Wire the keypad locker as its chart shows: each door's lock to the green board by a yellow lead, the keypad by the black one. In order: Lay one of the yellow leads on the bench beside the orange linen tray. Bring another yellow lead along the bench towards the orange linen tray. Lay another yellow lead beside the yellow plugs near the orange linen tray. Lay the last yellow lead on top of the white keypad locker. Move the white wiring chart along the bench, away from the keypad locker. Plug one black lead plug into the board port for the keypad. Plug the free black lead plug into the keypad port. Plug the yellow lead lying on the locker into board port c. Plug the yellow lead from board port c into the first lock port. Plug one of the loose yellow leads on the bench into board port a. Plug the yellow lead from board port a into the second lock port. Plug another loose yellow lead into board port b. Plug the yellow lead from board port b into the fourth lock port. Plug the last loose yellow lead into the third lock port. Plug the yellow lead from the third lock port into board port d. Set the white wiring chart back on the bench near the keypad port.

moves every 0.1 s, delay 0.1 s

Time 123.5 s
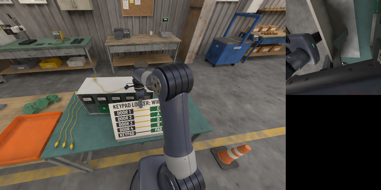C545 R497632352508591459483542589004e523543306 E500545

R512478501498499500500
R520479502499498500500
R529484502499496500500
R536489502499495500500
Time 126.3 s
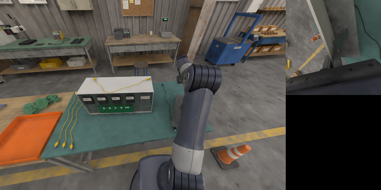C545 R586624391539591487412541525004e551549317 E500545

R519497524500483499500
R519497524500483499500
R517499522500484498500
R515501519500487498500
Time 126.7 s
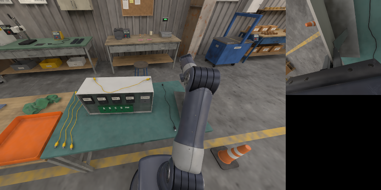C545 R594624403540591499409540500004e555553322 E500545

R512504515500490498500
R509507511500492499500
R505508505500495498500
R502506501
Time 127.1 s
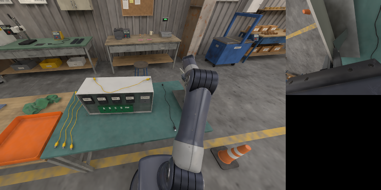C545 R600627410541591506410541484004e558557325 E500545

R500504499
R499502499
hold
hold
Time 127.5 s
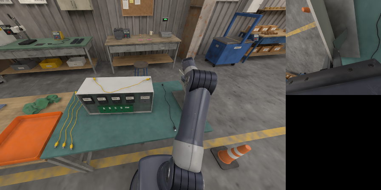C545 R600631411541591506411541483004e558559326 E500545

R500496499500499498500
hold
R499496499501500498500
hold
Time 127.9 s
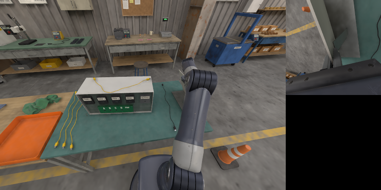C545 R600631411541591507411542482004e558559326 E500545

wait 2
R500497499
hold
R500497498
hold
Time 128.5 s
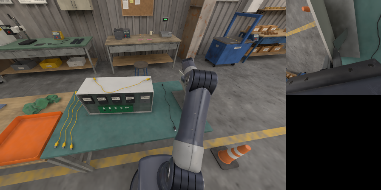C545 R600631411541591507411542482004e558558326 E500545

hold
hold
hold
R499498499
R499500498501500498500
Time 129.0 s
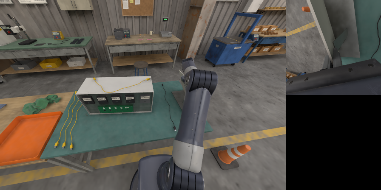C545 R600631411541591507411542482004e558558326 E500545

R499501498
R500502498
R500503498499501498500
R500504498
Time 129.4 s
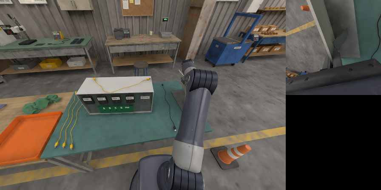C545 R600633411541591509411542484004e558558326 E500545

R500505498
R500497499499500498500
hold
hold
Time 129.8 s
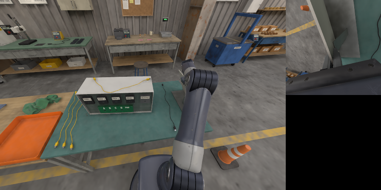C545 R600633411541591509411542484004e558558326 E500545

hold
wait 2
R499497499
R499496499500500498500
hold
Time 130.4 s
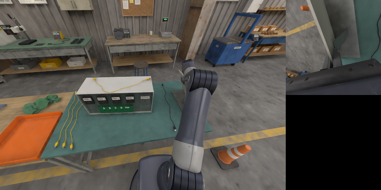C545 R600633411541591509411542484004e558558326 E500545

hold
hold
R501499499500500500529
hold
hold
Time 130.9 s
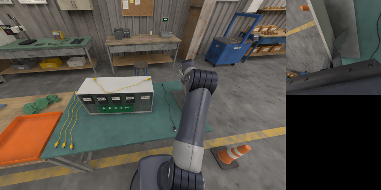C545 R600633411541591509411542484004e558558326 E500545

hold
hold
hold
hold
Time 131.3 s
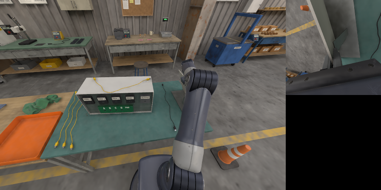C545 R600633411541591509411542484005e558558326 E500545

hold
hold
hold
R499498498
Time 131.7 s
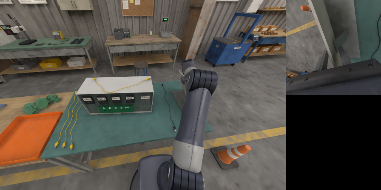C545 R600633411541591509411542484033e558558326 E500545

R499495497499500499500
R497489497
R492482497
R487476495499500500503
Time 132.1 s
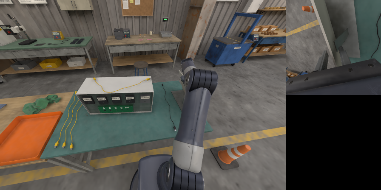C545 R599630410542590508411543483033e557557325 E500545

R482475490497501501500
R479478484495503502508
R474485475493504503500
R472494467490505504507
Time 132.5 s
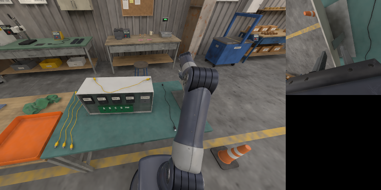C545 R591620405541591502410540483041e554553322 E500545

R471504460487506506500
R471513457485507507505
R475520457484508506500
R480526459484508506500
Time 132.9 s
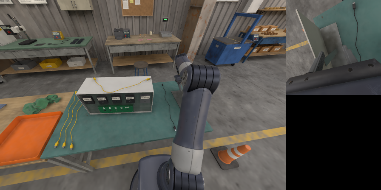C545 R579623388533592481406530485053e550549318 E500545

R485533462483508507500
R490538464483509507500
R493540467483508507500
R493541467484508506500
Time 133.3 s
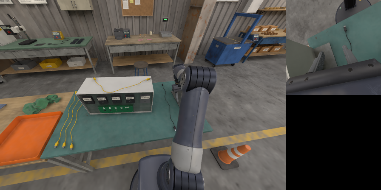C545 R573638372521587455402519490053e551552321 E500545

R493542467484508506500
R494541467484508507500
R494540468484508507500
R494539470485508506500
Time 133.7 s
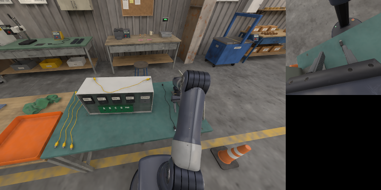C545 R571656358508574433400509498053e555561329 E500545

R494540472486507506500
R495537475489505505500
R496533479492504503500
R497527484495503502500
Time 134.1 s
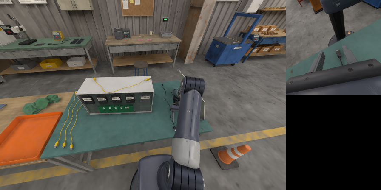C545 R569673347496560420400502507053e560574338 E500545

R498521489497502501500
R499514493
hold
R500501499
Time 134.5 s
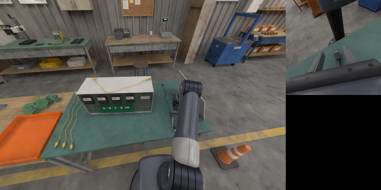C545 R568682343493556417400501509053e562581341 E500545

hold
hold
R500500499501499500479
R499502500501498501500
R499504500501498501500
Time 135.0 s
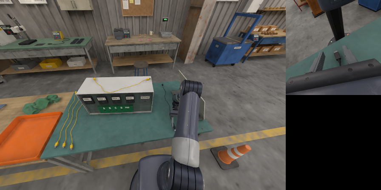C545 R568682343494557418400501509049e561581341 E500545

R499505501501498500500
R498505500501497500500
R498505500
R499505500500498501500
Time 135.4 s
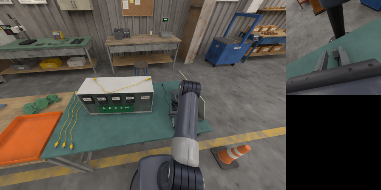C545 R568684343496558418400500505032e560582342 E500545

R500505500
R500505500
R500505499
R499505499
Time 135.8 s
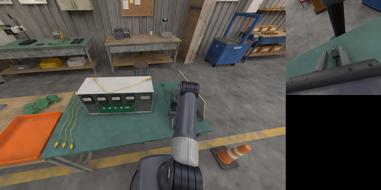C545 R567686344497557418400500503032e560585343 E500545

R499505499
R500505499
R501505499
R500505499
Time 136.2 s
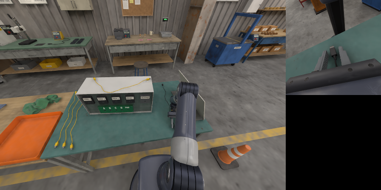C545 R567689344497557418400500503032e560586344 E500545

R500499499
hold
hold
hold
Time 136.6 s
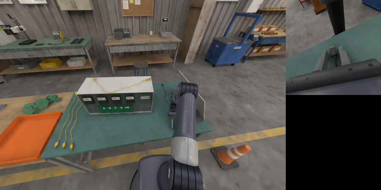C545 R567689344497557418400500503032e560587344 E500545

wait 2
R500500500501500500467
hold
R500500499500500500500
hold
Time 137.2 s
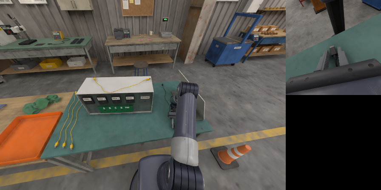C545 R567689344497558419400500503021e560586344 E500545

hold
hold
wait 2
R500495499
R499488499
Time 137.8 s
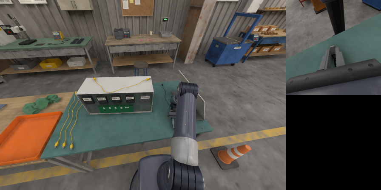C545 R567689344497558418400500503015e560586344 E500545

R498478499501501500500
R497470498501502499500
R495461495503504499500
R493454492505506499500
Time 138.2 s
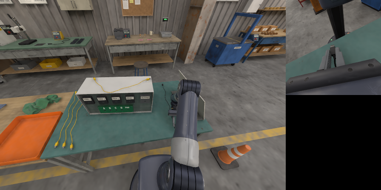C545 R566680344496559419400500505015e559579341 E500545

R492450489507508498500
R490450487508511498500
R489450486509513497500
R489451485509513497500
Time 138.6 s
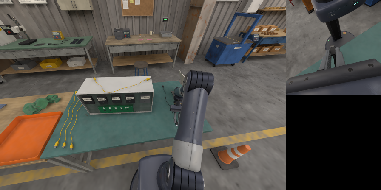C545 R563660339489567427401501517015e558558326 E500545

R489451484509513497500
R489452485509514498500
R490456488507515499500
R491459491505516500500
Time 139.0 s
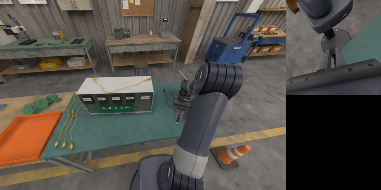C545 R558639333478577441407501536015e555541305 E500545

R493464495503516501500
R494466498501517503500
R494469501499518504500
R495469503498518505500
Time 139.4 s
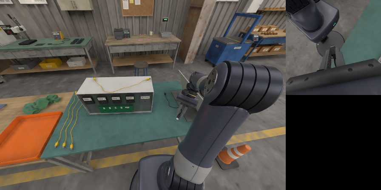C545 R555623331464580452419498558015e553534290 E500545

R495470504498518505500
R496471504497518505500
R496471504497518505500
R496470505498518505500
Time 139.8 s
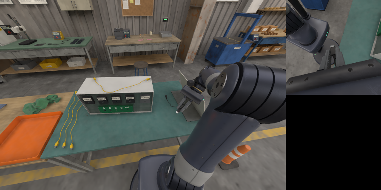C545 R552609332446575462438495578015e553532284 E500545

R496470504498518505500
R496470504498518505500
R496471504498518505500
R496470505498518505500
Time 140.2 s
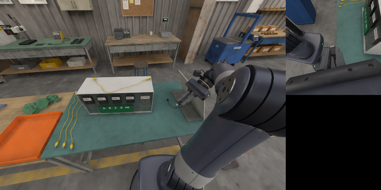C545 R551596335432570476462494592015e552530278 E500545

R497470505498518505500
R497471505498518505500
R497471505498517505500
R496472506498517505500
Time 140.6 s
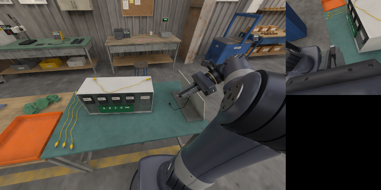C545 R549583337423564494489496599015e549529271 E500545

R493479506499517505500
R488489506499517504500
R482502508499516503500
R476513510499514502500
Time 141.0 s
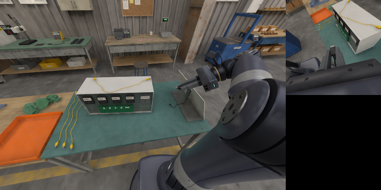C545 R546574339420559512514499599015e545528264 E500545

R471525511500513501500
R466534510501512500500
R464538509501512500500
R464539510501512500500
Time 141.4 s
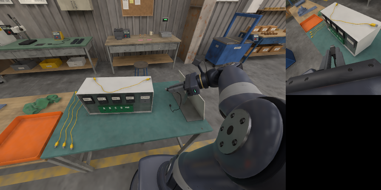C545 R533584344423557528534500594015e540528256 E500545

R465539510500512500500
R465540510500512500500
R467539509499512499500
R468539507497512498500
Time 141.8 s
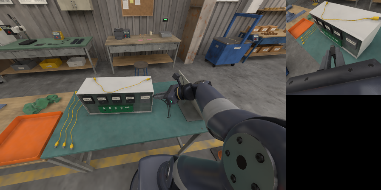C545 R517601348428556541550500587015e540529252 E500545

R470538506494513498500
R472537505492514498500
R473536505491514497500
R474535505491515496500
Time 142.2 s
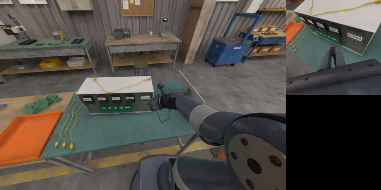C545 R504618350439562549566506575015e543528256 E500545

R473535505492516496500
R473535506493516496500
R480526505496512497500
R487515503499508498500
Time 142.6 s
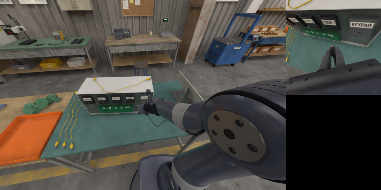C545 R492633352456572554583509556015e539528268 E500545

R491511501500506498500
R493512501499505498500
R492512502499505498500
R491511503500506499500
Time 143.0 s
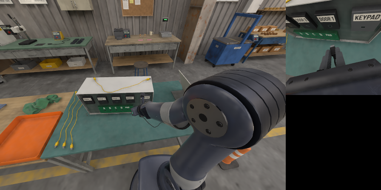C545 R488640353464574557588507547015e535530275 E500545

R485517504502509498500
R478526505504514497500
R473531507507516498500
R473531507509516498500
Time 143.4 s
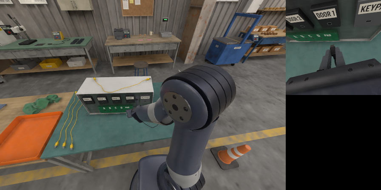C545 R481648355475573563594503533015e524533283 E500545

R476529507511513499500
R480528506511511500500
R485527507509508501500
R490526508507505501500
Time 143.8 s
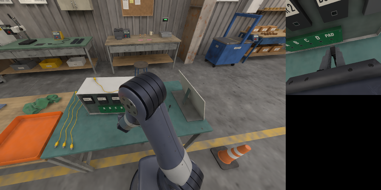C545 R470661357490563577599499513015e501545294 E500545

R495524509504503501500
R498520508502501501500
R500514506
R501510503
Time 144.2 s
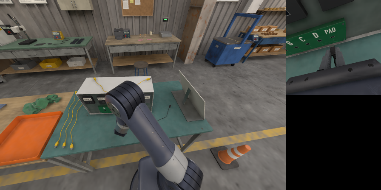C545 R467671361494557582600499508015e490556300 E500545

R501505501
hold
hold
hold
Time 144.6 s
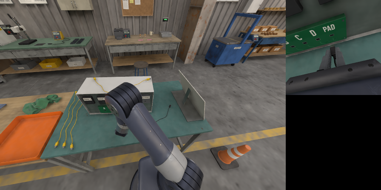C545 R467674362494557582600500508015e488559302 E500545

hold
R501499501
R501499503
R501499504
R502499505
R502499505
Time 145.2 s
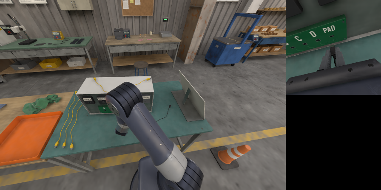C545 R467674363494557582600500508015e489559302 E500545

R502499505
R501499505500501500500
R501498506
R501498506
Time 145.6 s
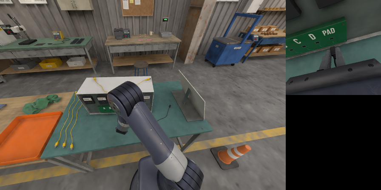C545 R467674366494557582600500508015e489559304 E500545

R502499505
R502499505
R501499505
R501499505
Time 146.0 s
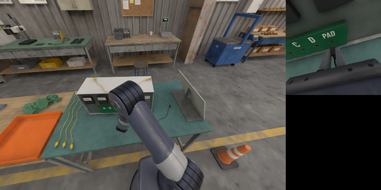C545 R467674368494557582600499507015e490559305 E500545

R501499505
R501499505
R501499505
R501499505
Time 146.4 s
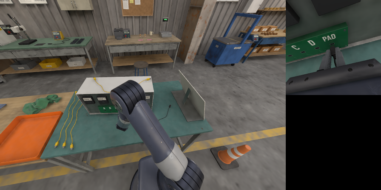C545 R467674371494558582600499507015e491560306 E500545

R501499504
hold
hold
hold
R500500504
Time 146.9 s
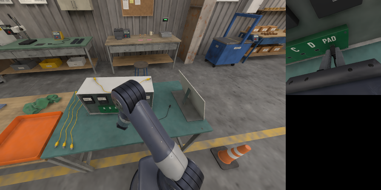C545 R467673372494558582600499507015e491560307 E500545

R500499506500501501500
R500499508
R500500509500500500500
R500500511
